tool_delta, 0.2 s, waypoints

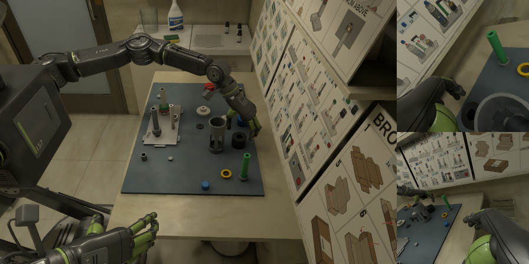R -155 494 279, 1 57 82, 100 1 -2, 96, tips 15 -12 123, 21 106 124, 4 106 125, -13 107 122, -28 104 102. L 143 600 671, 0 100 0, -84 0 54, 72, tips 14 -3 124, 23 -90 126, 7 -90 125, -10 -40 66, -21 -39 59. Base. Camera 674, 0 67 74, 100 0 0

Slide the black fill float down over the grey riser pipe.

R500500500t500500500 L500500503500500500492t501495500i500503500m500505500r500499500l500500499 B500500500
